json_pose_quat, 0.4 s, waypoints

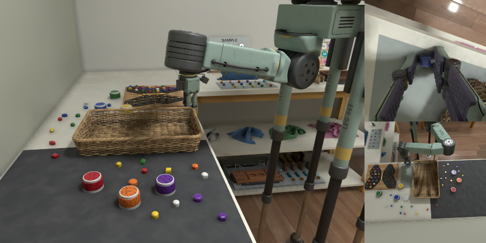R 421 -319 18, 0 0 -100, -4 100 0, 26. Base. Camera 868 635 437, -37 -84 -40, -92 40 0
{"arm": {"position": [0.421, -0.319, 0.018], "rotation": [0.000, -0.020, 1.000, 0.001], "gripper": 0.026}, "base": [0.000, 0.000, 0.000]}

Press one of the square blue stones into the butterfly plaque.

{"arm": {"position": [0.421, -0.319, 0.023], "rotation": [0.000, -0.020, 1.000, 0.003], "gripper": 0.027}}
